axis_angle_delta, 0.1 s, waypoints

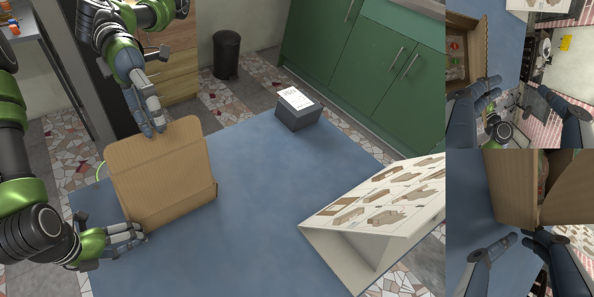R 574 -119 47, 3 79 -61, -2 61 79, 4, tips 0 -11 145, 12 10 146, -12 10 146. L 526 -7 323, 75 4 -66, 66 4 75, 58, tips 0 38 146, 12 -37 147, -12 -37 146. Base. Camera 852 -83 640, -53 36 -77, 53 85 3

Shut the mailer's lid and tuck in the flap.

right position: 0.0 0.0 0.0; rotation: -0.29 -0.50 -0.82 0.5; gripper: 0.5; thumb: 0.0 -0.1 0.0; index: 0.0 0.1 0.0; middle: 0.0 0.0 0.0
left position: 0.2 0.1 -0.5; rotation: -0.21 -0.96 0.15 0.5; gripper: 6.4; thumb: 0.0 0.0 0.0; index: 0.0 -0.8 0.1; middle: 0.0 -0.4 0.1
base: 0.0 0.0 0.0
